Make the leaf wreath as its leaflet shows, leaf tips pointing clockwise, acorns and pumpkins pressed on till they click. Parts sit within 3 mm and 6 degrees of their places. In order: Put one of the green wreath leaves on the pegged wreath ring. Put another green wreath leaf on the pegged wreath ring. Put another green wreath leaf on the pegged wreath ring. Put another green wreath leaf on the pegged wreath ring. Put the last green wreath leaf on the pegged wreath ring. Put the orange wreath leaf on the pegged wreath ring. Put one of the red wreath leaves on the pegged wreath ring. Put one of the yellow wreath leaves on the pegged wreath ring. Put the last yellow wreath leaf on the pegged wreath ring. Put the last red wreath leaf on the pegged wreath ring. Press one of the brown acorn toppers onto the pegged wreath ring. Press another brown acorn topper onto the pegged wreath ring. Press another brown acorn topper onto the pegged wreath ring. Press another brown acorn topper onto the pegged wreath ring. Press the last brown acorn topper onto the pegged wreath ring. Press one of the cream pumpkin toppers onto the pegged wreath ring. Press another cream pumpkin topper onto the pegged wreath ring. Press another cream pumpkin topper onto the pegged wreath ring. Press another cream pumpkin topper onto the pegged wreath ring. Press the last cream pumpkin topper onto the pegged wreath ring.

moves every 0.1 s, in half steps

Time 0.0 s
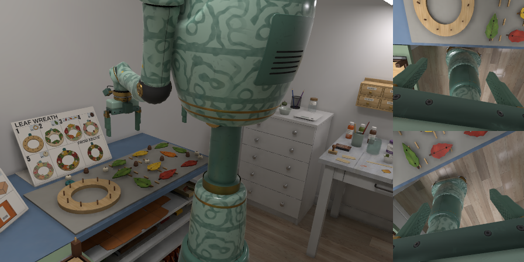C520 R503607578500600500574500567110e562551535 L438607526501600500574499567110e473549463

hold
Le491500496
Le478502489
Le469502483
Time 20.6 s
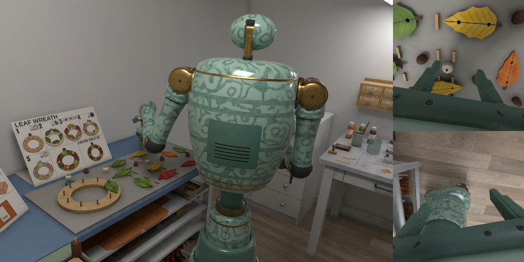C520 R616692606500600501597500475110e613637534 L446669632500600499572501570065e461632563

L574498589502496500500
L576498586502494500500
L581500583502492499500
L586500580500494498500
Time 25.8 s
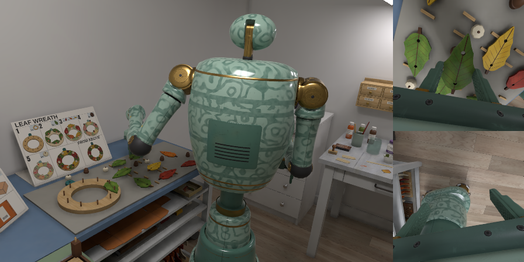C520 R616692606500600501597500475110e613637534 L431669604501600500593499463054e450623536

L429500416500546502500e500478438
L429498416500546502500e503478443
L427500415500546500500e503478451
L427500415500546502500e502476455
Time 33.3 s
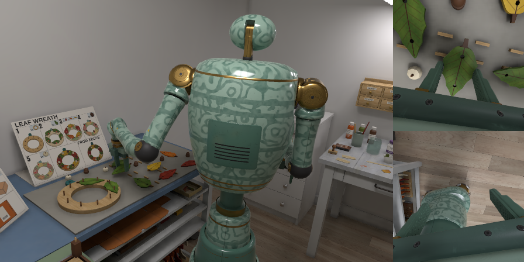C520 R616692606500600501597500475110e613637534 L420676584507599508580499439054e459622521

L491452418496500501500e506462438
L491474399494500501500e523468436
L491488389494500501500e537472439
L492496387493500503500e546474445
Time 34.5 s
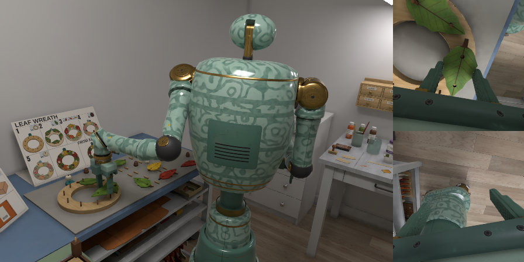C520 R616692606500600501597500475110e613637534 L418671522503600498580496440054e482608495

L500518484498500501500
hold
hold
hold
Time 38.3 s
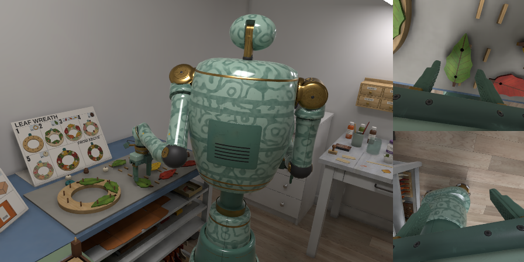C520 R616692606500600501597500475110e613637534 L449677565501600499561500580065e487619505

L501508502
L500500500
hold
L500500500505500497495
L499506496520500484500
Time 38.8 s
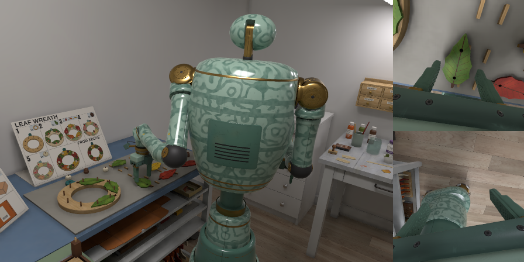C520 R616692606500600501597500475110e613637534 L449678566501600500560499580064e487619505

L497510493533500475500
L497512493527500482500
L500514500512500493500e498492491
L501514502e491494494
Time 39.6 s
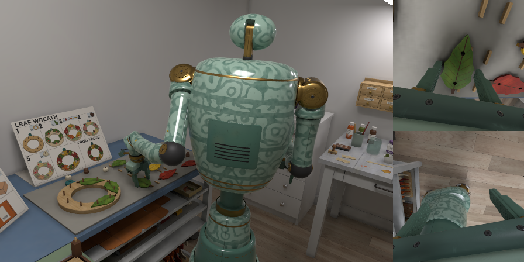C520 R616692606500600501597500475110e613637534 L449682565514598516558479578059e485615501

L500500500500500500460
L500500500500500500490
L500500500500500500490
L500500500500500500490
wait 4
L500480500
L497458497500502500500
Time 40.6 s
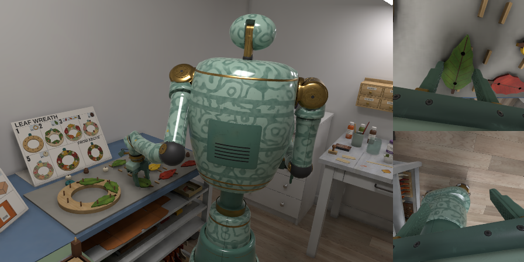C520 R616692606500600501597500475110e613637534 L449681565514598516558479578054e485614500

L474440488499512504500
L446438477499522506500
L421454467498530508500e440466484
L404474461498536508500e456492504
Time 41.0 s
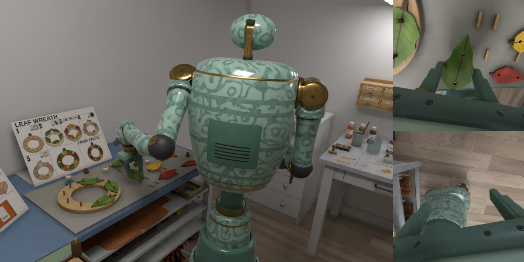C520 R616692606500600501597500475110e613637534 L439670561512598514569482570054e475607496

L399490458498538510500e460502513
L397496457495536511500e454496512
L396500455495536511500e448490512
L396500455496538509500e447488516
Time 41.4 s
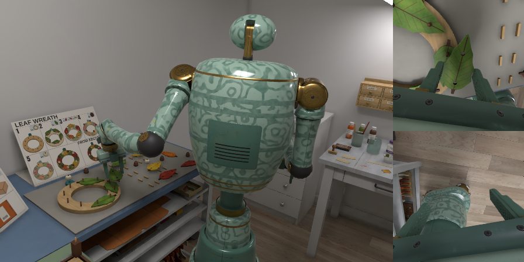C520 R616692606500600501597500475110e613637534 L417668552509599509586488549054e465606498

L396500455494538509500e448490519
L396500455493538511500e447492523
L396500455494538509500e447492527
L397500455494538509500e445492532
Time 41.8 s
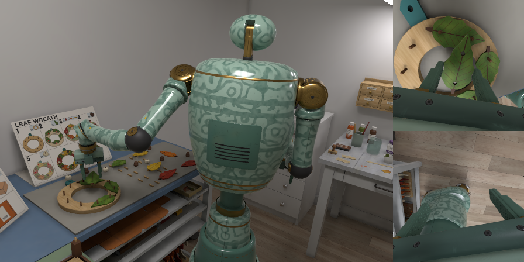C520 R616692606500600501597500475110e613637534 L396668543506600504597494523054e453604503

L399504458494536509500e446494539
L405510459494534509500
L429518469494524507500
L459524482495512503500
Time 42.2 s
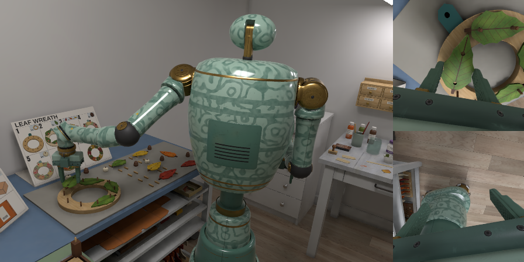C520 R616692606500600501597500475110e613637534 L377670535502600500600498500054e443602511

L481518492497504503500
hold
hold
hold
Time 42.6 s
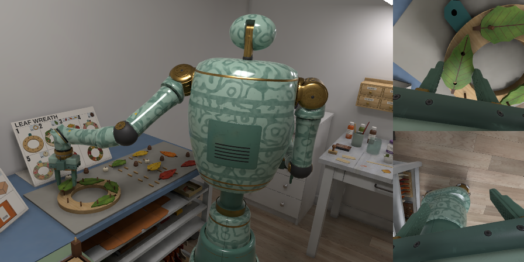C520 R616692606500600501597500475110e613637534 L375673534501600499600499499054e441603513

L501502496
L501502494
L501504496
L500506498
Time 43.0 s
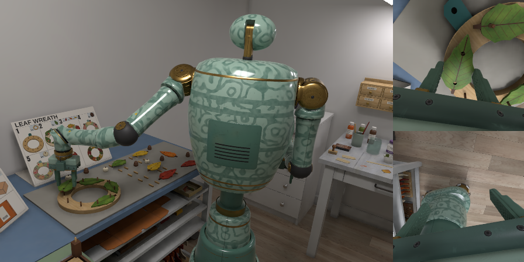C520 R616692606500600501597500475110e613637534 L375673533501600499600499499054e442603513

L500508500
L500512500
L500520500
L500528500
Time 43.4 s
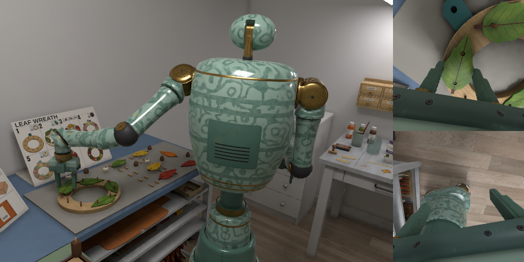C520 R616692606500600501597500475110e613637534 L375676533501600499600499499054e442604514

L500524500
L500514500500500500500
hold
hold
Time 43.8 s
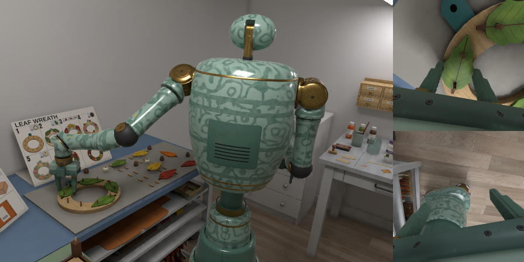C520 R616692606500600501597500475110e613637534 L375680533501600499600499499054e441605516

L500500498500500500511
hold
hold
L500500500
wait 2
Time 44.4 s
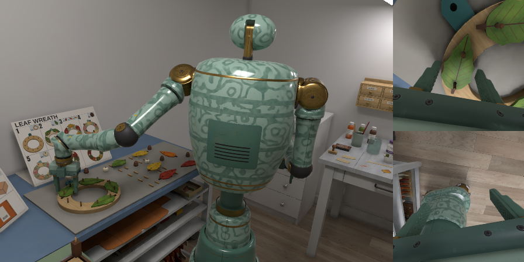C520 R616692606500600501597500475110e613637534 L375680533501600499600499499065e441605516

hold
L501476502
L504454509
L517448533498504500500
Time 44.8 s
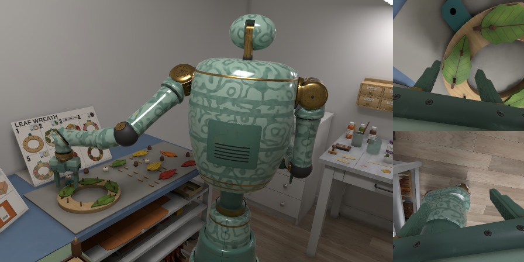C520 R616692606500600501597500475110e613637534 L375674534501600499600499499065e442604514

L530454565498508501500
L539470587498512501500e506506499
L544486594498512501500
L545496599498512501500
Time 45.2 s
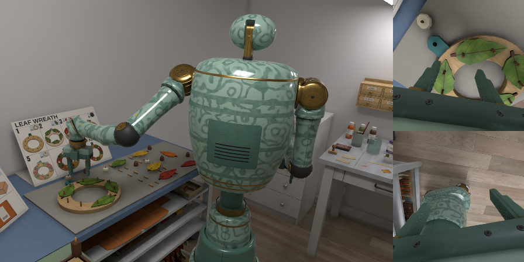C520 R616692606500600501597500475110e613637534 L383669552499600497600501491065e443604513

L545498599498512501500
L545500599496514501500e484512533
L543500598496514501500e480514541
L544500601498512501500e477512546
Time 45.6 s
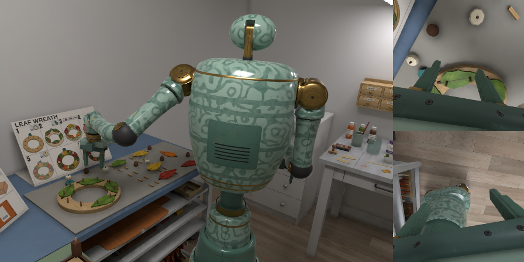C520 R616692606500600501597500475110e613637534 L392669573497600494598502481065e440606519

L545498599498512501500e476508550
L545498599496512501500e474508558
L543500598496512501500e473506563
L543502596496512501500e476506568
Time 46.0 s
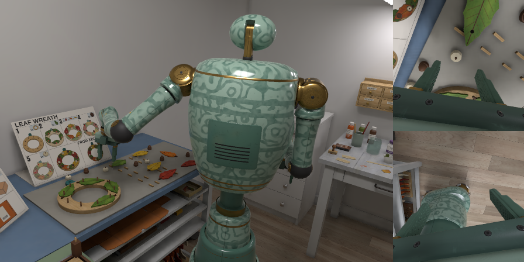C520 R616692606500600501597500475110e613637534 L402669593495599491596503473065e434608531

L543504596498514501500e479506573
L540516592498514501500e487510575
L537528580498512501500e497516573
L524536555498508500500
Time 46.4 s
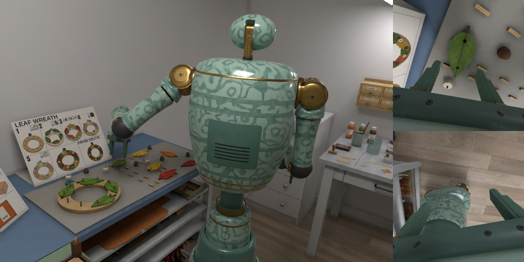C520 R616692606500600501597500475110e613637534 L410673611493599489593503464065e431610546

L512536527500504500500
L506524510
hold
hold
L499498498500500500500
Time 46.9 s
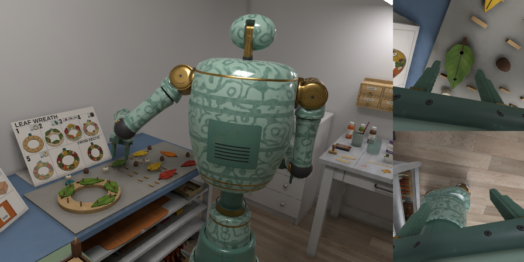C520 R616692606500600501597500475110e613637534 L411677613493599489593503463065e433612551

L499502498
L499512496
L497524493
L497526493
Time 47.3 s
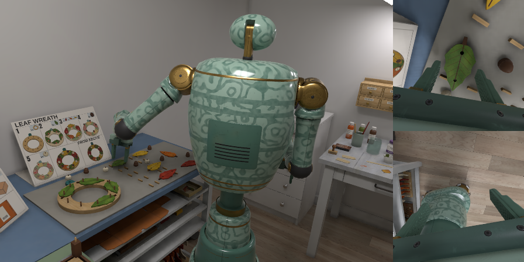C520 R616692606500600501597500475110e613637534 L410680613493599489593503463065e433613550

L497520495
L500512498
hold
L500500500
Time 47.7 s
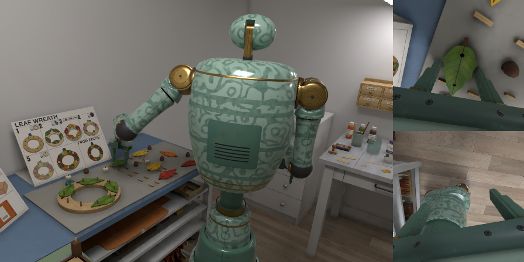C520 R616692606500600501597500475110e613637534 L410683612493599489593503463065e434614551

hold
L498500500500500500460
L500500500500500500460
L500500500500500500460
L500498500500500500490
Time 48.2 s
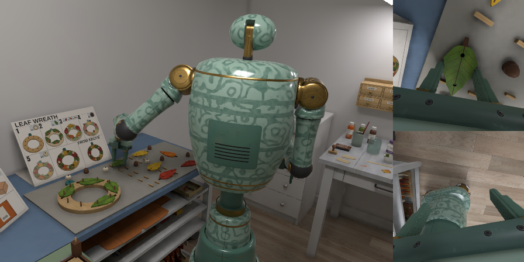C520 R616692606500600501597500475110e613637534 L410683612493599489593503463054e434614551

L500498500500500500490
L500500500500500500490
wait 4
L500478500
L499454494500502500500
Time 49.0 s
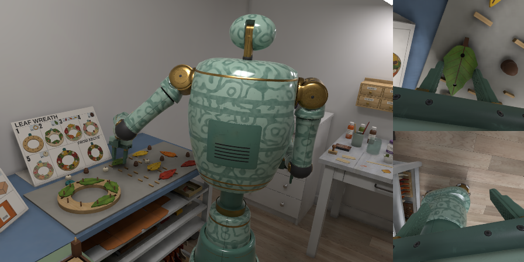C520 R616692606500600501597500475110e613637534 L410680612492599489593503463054e434613550

L495438470499514498500
L491436440499528496500e486472437
L485454414499538494500e501478416
L481476397497544493500e516482407
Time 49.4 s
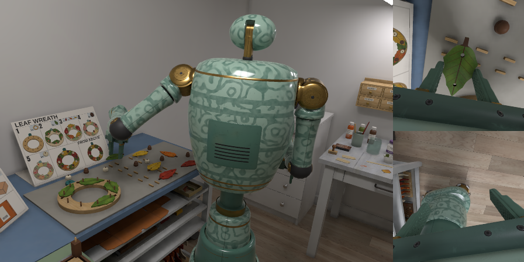C520 R616692606500600501597500475110e613637534 L407669599493599491583500444054e432608538

L478492390497548493500e526484407
L479498388499548494500e534484409
L479500388499546494500e540486415
L479500388499546494500e543484422
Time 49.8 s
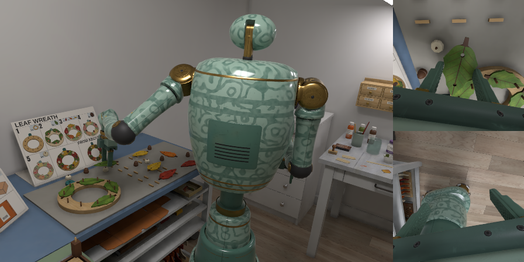C520 R616692606500600501597500475110e613637534 L403668576495600493559497420054e438605519

L479500388499548494500e553496432
L479500388499548496500e561506442
L480500391501548496500e559504450
L478500390501548496500e556508462
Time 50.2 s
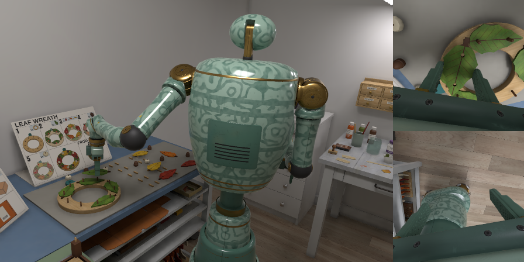C520 R616692606500600501597500475110e613637534 L399668553497600495529496404054e450604507

L479500388501548496500e549504468
L480502391501546496500e540498470
L480500391501546496500e538504480
L480502391500548498500e530504486
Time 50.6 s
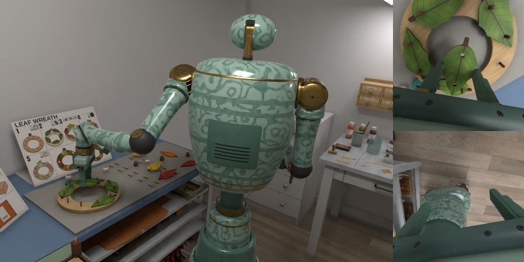C520 R616692606500600501597500475110e613637534 L395668530499600497495497400054e459605501

L480506393500548498500e519496488
L482512401500544498500e507492489
L486520427500530498500
L492526457500516500500
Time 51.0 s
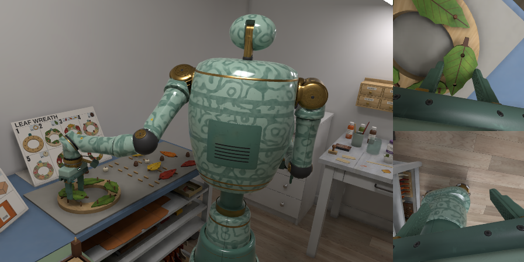C520 R616692606500600501597500475110e613637534 L391672512501600499469499405054e461604499

L495518485
L499508496500502500500
L500500500500502500500
hold
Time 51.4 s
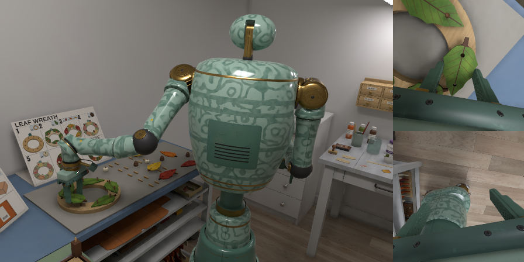C520 R616692606500600501597500475110e613637534 L391673511500600499467499406054e461605499

hold
L500504500
L500506498
L500508500
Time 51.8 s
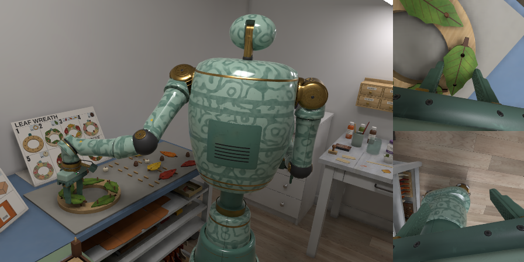C520 R616692606500600501597500475110e613637534 L391674511500600499467499405054e461605500

L500510500
L500520500
L500530500
L500526500
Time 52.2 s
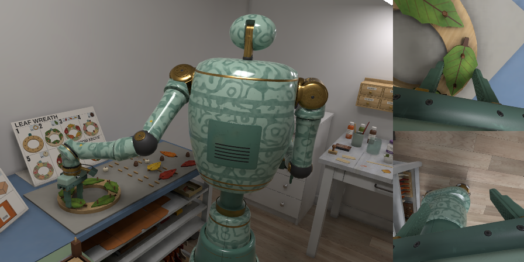C520 R616692606500600501597500475110e613637534 L391679511500600499467499405054e460607501

L500514500
L500504500
hold
hold
L500500500500500500511
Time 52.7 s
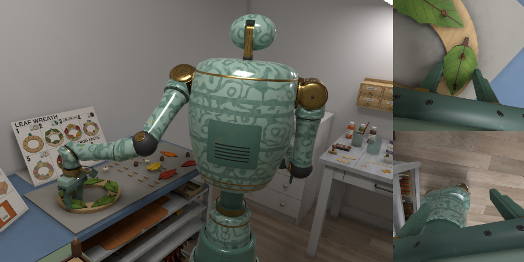C520 R616692606500600501597500475110e613637534 L391680511500600499467499405054e460607502

hold
hold
hold
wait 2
L501476502
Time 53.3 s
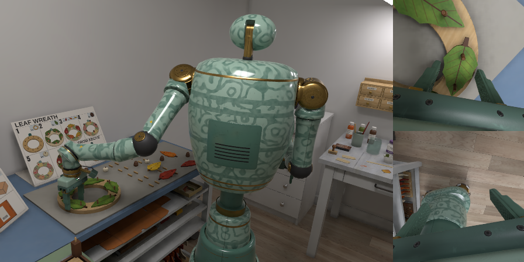C520 R616692606500600501597500475110e613637534 L391680511500600499467499405065e460607502

L504452511
L513444540e512488484
L526454572500502500500e512498493
L535470595502504500500e508504500
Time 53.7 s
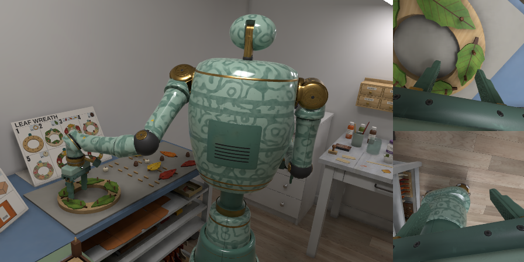C520 R616692606500600501597500475110e613637534 L394670519499600498467498406065e462605499

L537486603500504498500e503508507
L541496606500504498500e495514513
L543500607500504498500e492518519
L545500605502504499500e489518522
